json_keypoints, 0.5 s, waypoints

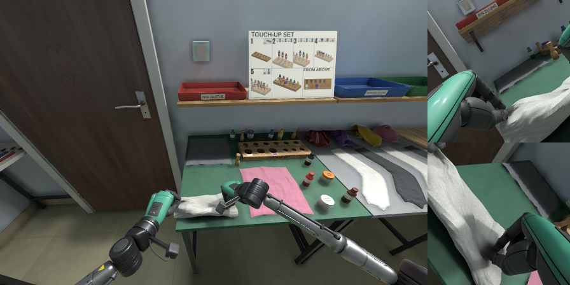R 477 -57 755, 0 0 -100, 89 45 0, 0, tips 15 40 124, 17 54 126, 6 44 73, -10 40 64, -21 39 58. L 458 135 804, 59 -22 -78, -78 9 -62, 0, tips 15 -39 125, 17 -52 126, 6 -45 63, -10 -43 56, -22 -41 51. Base. Head 0 28. Camera 153 0 1297, 81 0 -59, 0 -100 0
{"right": {"points": [477.1, -56.6, 875.2, 467.8, -61.1, 755.2, 485.7, -52.1, 755.2], "thumb": [15.0, 40.0, 123.8], "index": [16.5, 53.5, 125.5], "middle": [6.3, 43.6, 73.2], "ring": [-10.1, 40.4, 64.4], "little": [-21.0, 39.3, 58.4]}, "left": {"points": [387.3, 161.9, 897.0, 450.1, 136.4, 797.5, 465.7, 134.5, 809.9], "thumb": [15.0, -38.8, 125.3], "index": [16.5, -52.2, 125.8], "middle": [6.3, -44.9, 62.9], "ring": [-9.9, -43.4, 55.7], "little": [-21.7, -41.4, 50.7]}, "base": [0.0, 0.0, 0.000], "head": [0.002, 0.490]}

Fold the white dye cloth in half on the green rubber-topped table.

{"right": {"points": [477.4, -57.0, 873.1, 467.8, -61.8, 753.1, 485.7, -52.8, 753.0], "thumb": [15.0, 40.3, 123.7], "index": [16.3, 54.5, 125.5], "middle": [6.3, 43.6, 73.3], "ring": [-10.2, 40.4, 63.9], "little": [-20.6, 39.3, 58.5]}, "left": {"points": [390.9, 161.4, 883.4, 450.3, 136.7, 781.6, 466.3, 134.7, 793.4], "thumb": [15.9, -57.4, 118.8], "index": [19.3, -35.3, 119.4], "middle": [6.3, -45.0, 63.0], "ring": [-10.0, -43.6, 55.4], "little": [-21.3, -41.4, 50.7]}, "base": [0.0, -0.2, 0.000]}
